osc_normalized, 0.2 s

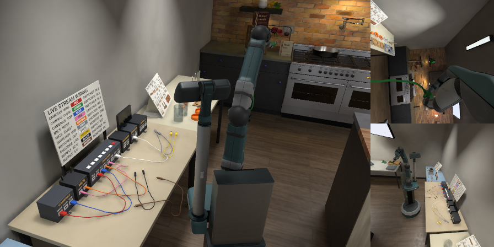R 398 -217 1693, 38 -70 -61, 89 9 46, 8, tips 15 31 124, 16 62 126, 7 45 62. Base. Camera -1055 362 2043, 87 -10 -48, -10 -99 3

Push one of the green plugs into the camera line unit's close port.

[0.000, 0.000, 0.000, 0.000, 0.000, 0.000, 1.00, 0.000, 0.000, 0.000, 0.000, 0.000, 0.000, 0.000, 0.000, 0.000, 0.029, 0.000, -0.016]
